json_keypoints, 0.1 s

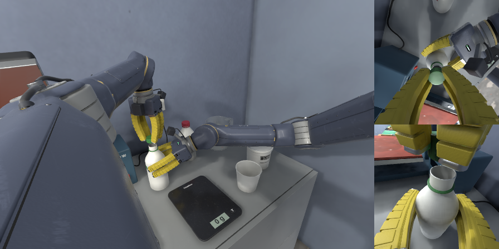R 669 -176 106, 63 68 -38, 73 -68 0, 72. L 660 -188 216, 0 0 -100, -96 -28 0, 22. Camera 198 149 532, 59 -68 -44, -78 -62 -7
{"right": {"points": [594.2, -257.5, 151.7, 635.7, -145.0, 105.7, 703.0, -207.3, 105.5]}, "left": {"points": [660.3, -187.8, 336.1, 639.8, -193.7, 216.1, 680.5, -181.8, 216.1]}}

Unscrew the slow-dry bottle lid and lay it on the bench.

{"right": {"points": [594.1, -257.7, 152.5, 639.1, -148.5, 106.3, 699.2, -204.2, 106.1]}, "left": {"points": [660.2, -187.9, 339.4, 649.9, -190.7, 219.4, 670.2, -184.7, 219.4]}}
